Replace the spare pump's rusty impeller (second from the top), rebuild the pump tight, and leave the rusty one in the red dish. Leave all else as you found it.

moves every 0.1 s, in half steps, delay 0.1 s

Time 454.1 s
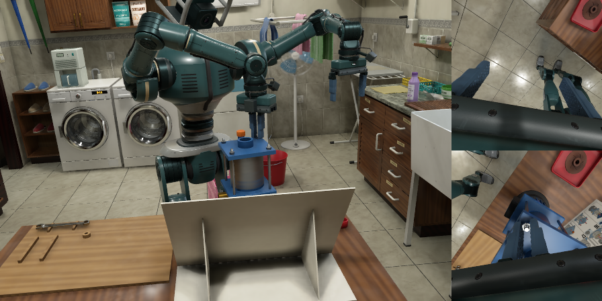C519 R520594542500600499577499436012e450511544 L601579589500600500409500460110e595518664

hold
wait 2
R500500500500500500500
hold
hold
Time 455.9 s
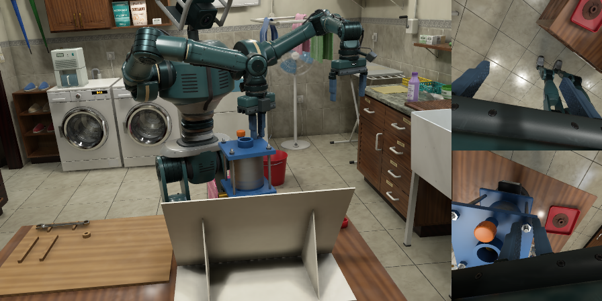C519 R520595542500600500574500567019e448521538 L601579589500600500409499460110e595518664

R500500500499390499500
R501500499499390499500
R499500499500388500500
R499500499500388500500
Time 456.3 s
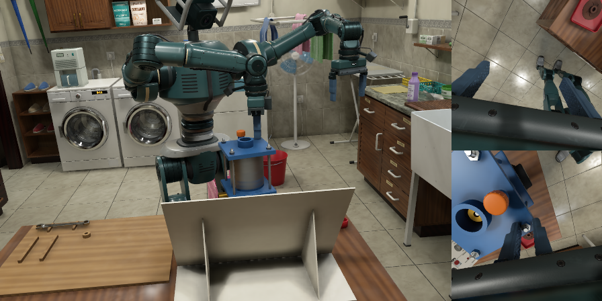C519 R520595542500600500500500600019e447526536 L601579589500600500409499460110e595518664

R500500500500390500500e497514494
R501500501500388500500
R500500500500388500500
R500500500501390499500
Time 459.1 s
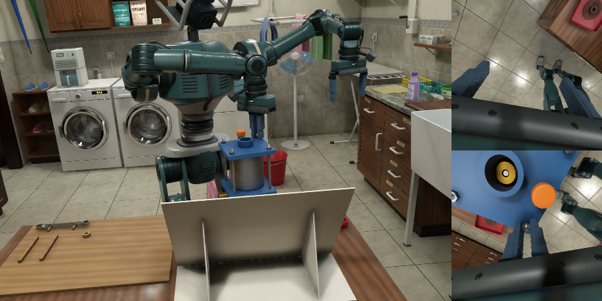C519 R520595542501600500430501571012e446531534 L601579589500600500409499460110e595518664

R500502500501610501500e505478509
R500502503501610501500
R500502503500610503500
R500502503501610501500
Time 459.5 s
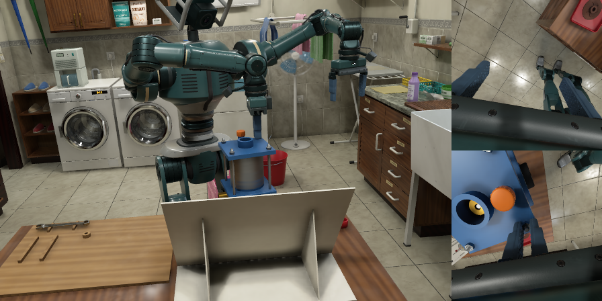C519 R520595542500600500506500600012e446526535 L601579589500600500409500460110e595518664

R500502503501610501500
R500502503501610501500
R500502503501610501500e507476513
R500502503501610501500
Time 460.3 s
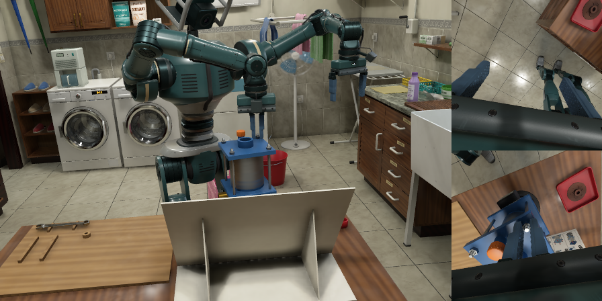C519 R520595542500600500599500484012e449517540 L601579589500600500409500460110e595518664

R500504506500610503500
R500504506500602503500e515472524
R500504506501566501500
hold
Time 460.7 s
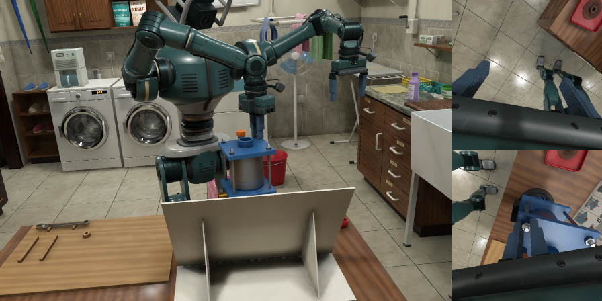C519 R520595542500600499560499420012e451511544 L601579589500600500409500460110e595518664

hold
hold
R500500500500500500500
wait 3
R500502503501474501510
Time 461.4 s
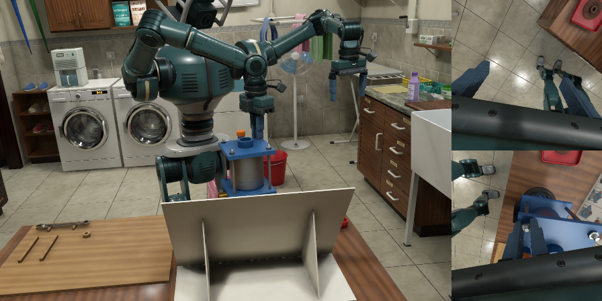C519 R520595542500600500556499417012e451510545 L601579589500600500409499460110e595518664

R501502504501446501507
R501502501501420499500
R500500500500400497500
R499500499499392499500
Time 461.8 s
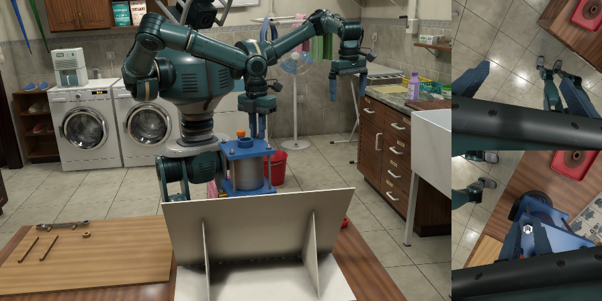C519 R520595542500600500582501442019e450513543 L601579589500600500409499460110e595518664

R499500499500388500500
R500500500500390500500
R501500499500390500500
R500500500500390500500
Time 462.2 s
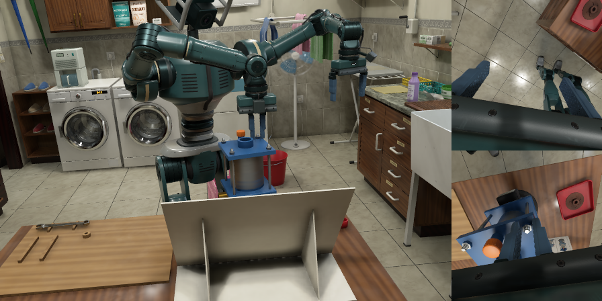C519 R520595542500600500598500521019e448519539 L601579589500600500409499460110e595518664

R500500500501390499500e493516490
R500500500501390499500
R500498500499390499500
R500500500499390499500
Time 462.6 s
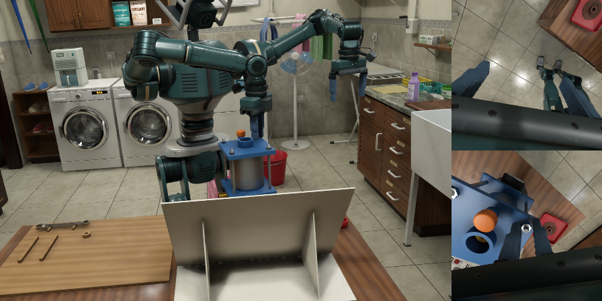C519 R520595542500600500550500587019e447524536 L601579589500600500409500460110e595518664

R500500500500388500500
R500500500500390500500
R501500499501388499500
R500500500501388499500e497516494
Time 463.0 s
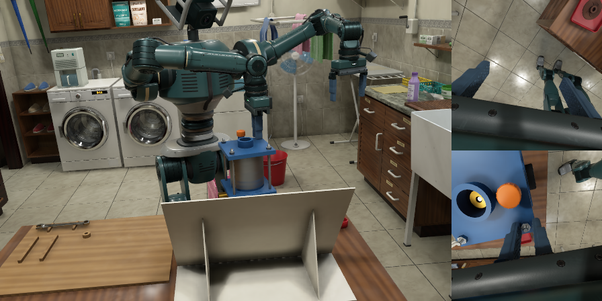C519 R520595542500600499469500595019e447528534 L601579589500600500409499460110e595518664

R499500499500388500500
R500500500499388499500
R500500500500390500500
R500500500500390500500
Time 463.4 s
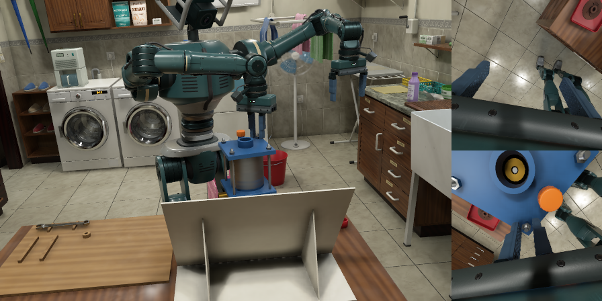C519 R520595542500600500409500541019e446532533 L601579589499600500409499460110e595518664

R500500500500390500500e501508499
R499500499500390500500
R500500500500388500500
R500500500500388500500
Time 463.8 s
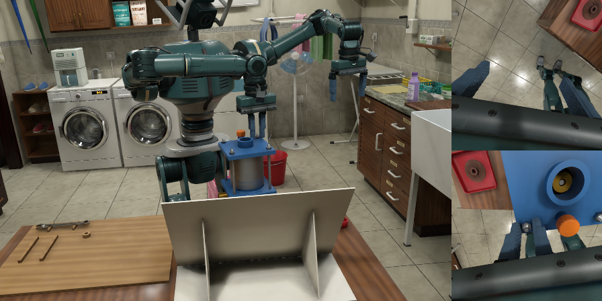C519 R520595542500600500408500460019e446535533 L601579589500600500409499460110e595518664

R501500499499396499500
R501500499501434499500
R500500500500478500500
hold
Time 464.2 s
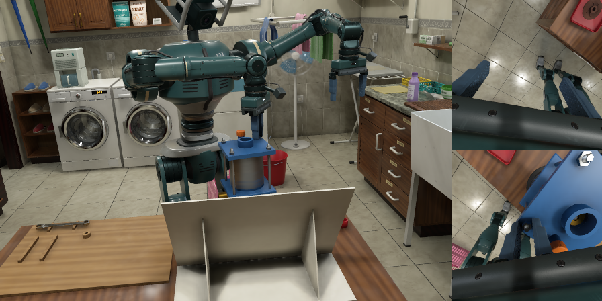C519 R520595542500600500455500411019e446538532 L601579589500600500409499460110e595518664

R499500501500500500500
hold
R500500500500504500481
R500500500500524500500
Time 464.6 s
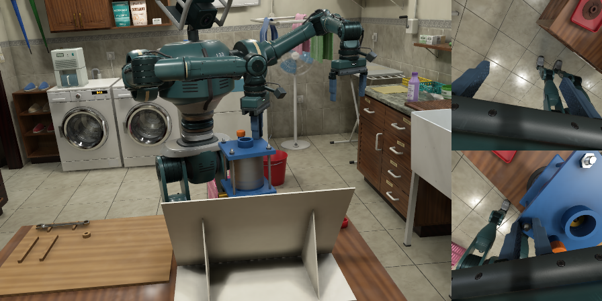C519 R520595542500600500457500410019e446538532 L601579589500600500409499460110e595518664

R500500500500550500500
R500500500500576500500e500486503
R500500500500594500500
R500502500501602501500
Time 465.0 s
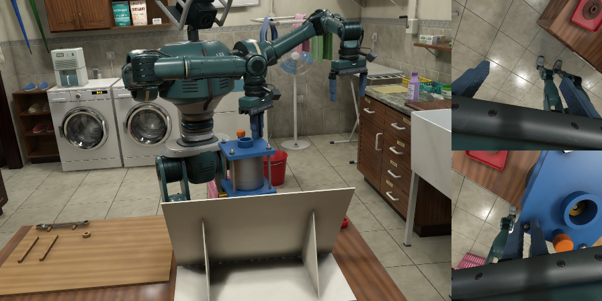C519 R520595542500600500428500430012e446536532 L601579589500600500409499460110e595518664

R500502500501604501500
R500502500500604500500
R500502500500604500500e501482504
R500502500501606501500
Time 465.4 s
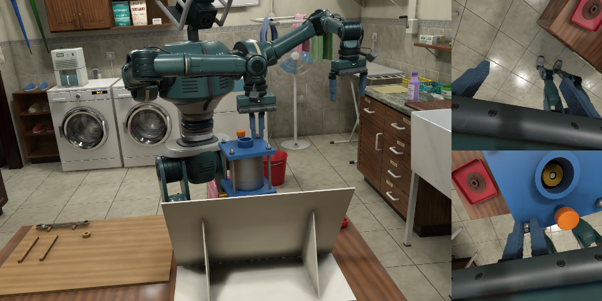C519 R520595542500600500400500500012e446534533 L601579589500600500409499460110e595518664

R500502500501604501500
R500502500501604501500
R500502500501604501500
R500502500501606501500
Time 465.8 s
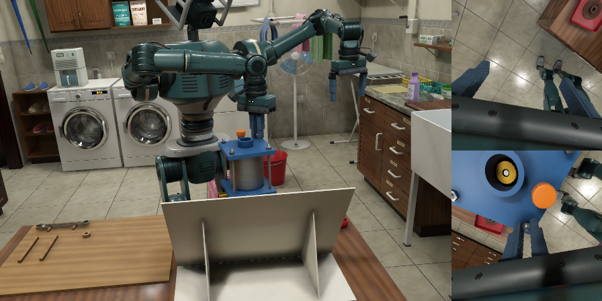C519 R520595542500600500429500570012e446531534 L601579589500600500409500460110e595518664

R499502501500604500500e504480507
R499502501500604503500
R499502501500602503500
R500502503501606501500
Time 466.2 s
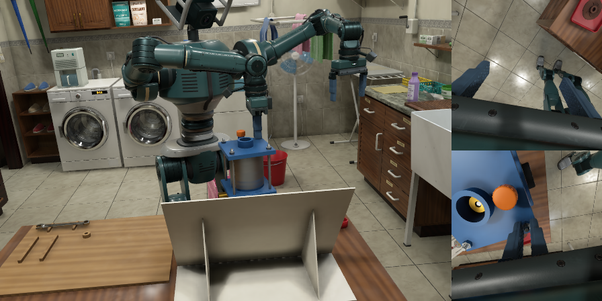C519 R520595542500600500500500600012e447527535 L601579589500600500409499460110e595518664

R500502503500604500500
R500502503501602501500e505478511
R500502503501602501500
R500502503500604503500
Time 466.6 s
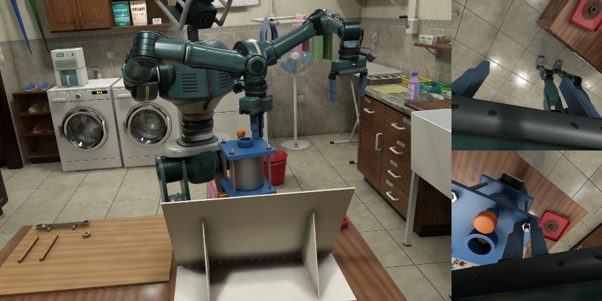C519 R520595542500600500571500571012e447523537 L601579589500600500409500460110e595518664

R500502503500604503500
R500504503501604501500
R500504503501596501500
R500504503500562500500
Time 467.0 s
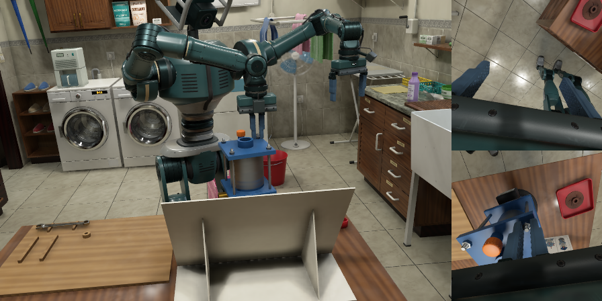C519 R520595542500600500600500501012e448518539 L601579589500600500409500460110e595518664

R500504503500524500500
hold
hold
R500500500500500500500
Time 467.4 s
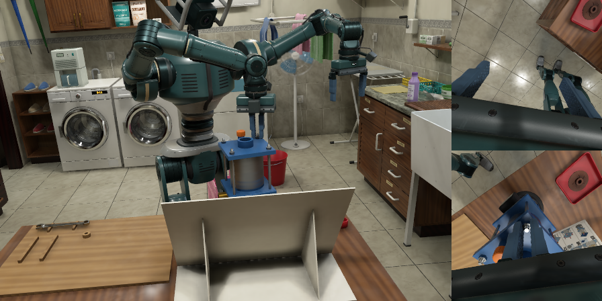C519 R520595542500600500597500474012e449517540 L601579589500600500409499460110e595518664

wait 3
R500502503501502501518
R500498503
R500478503501506501500
R497456500500510500500
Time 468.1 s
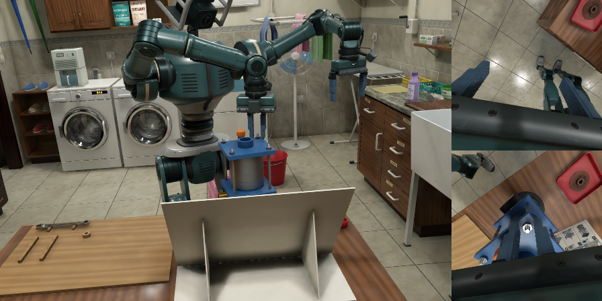C519 R520595542499600500596501473027e449517540 L601579589500600500409499460110e595518664

R477458497500510500500
R455472493500510500500
R430484487500514500500
R410492484500516500500
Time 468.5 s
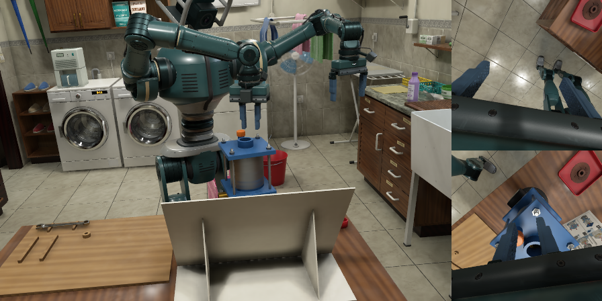C519 R513587541500600500594500465030e443512541 L601579589499600500409499460110e595518664

R396494484500518500500
R391494482500518500500
R393494484499518501500
R393496484500518503500e399494514
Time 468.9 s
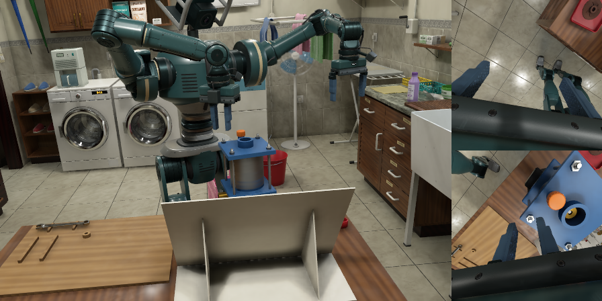C519 R491585538501600500588500453030e422508539 L601579589499600500409499460110e595518664

R391500482501518501500e399500519
R391504482501518501500e394516519
R391514482499518501500e391544514
R394522482499520501500e389566512
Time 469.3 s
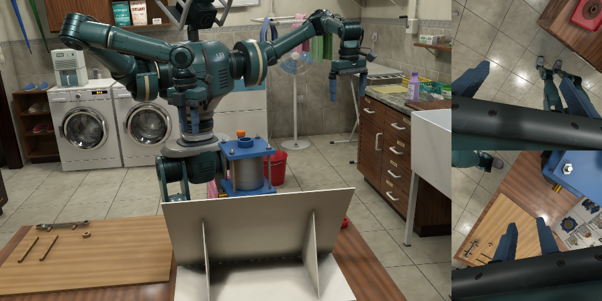C519 R467586535501600501581500441030e398509543 L601579589499600500409499460110e595518664

R397530483500520503500e395578518
R397538483500518503500e403586526
R400544483499518501500e409590538
R399546481499520501500e414588549
